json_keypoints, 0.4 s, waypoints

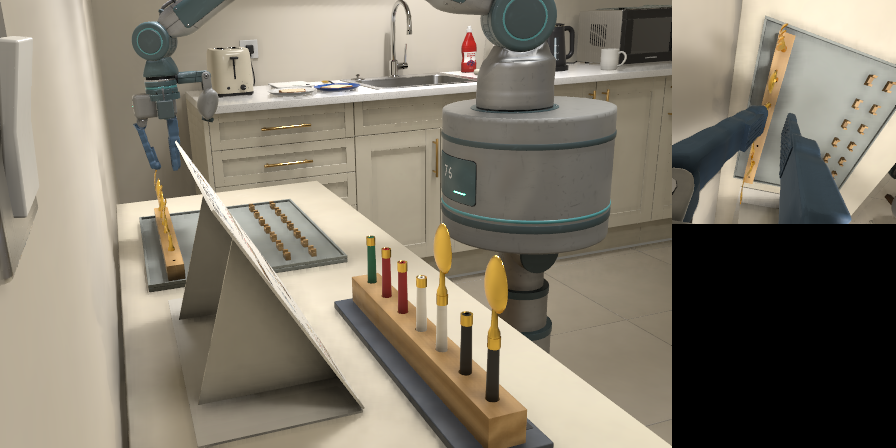R 704 -226 158, -1 2 -100, -100 0 1, 22. Base. Camera 787 1184 444, -28 -91 -30, -95 31 -4
{"arm": {"points": [705.7, -228.0, 278.3, 725.0, -225.9, 158.0, 683.0, -225.9, 158.6]}, "base": [0.0, 0.0, 0.000]}

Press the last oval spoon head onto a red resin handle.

{"arm": {"points": [726.8, -266.4, 262.9, 748.4, -266.1, 143.0, 706.5, -265.8, 142.8]}, "base": [0.0, 0.1, 0.000]}
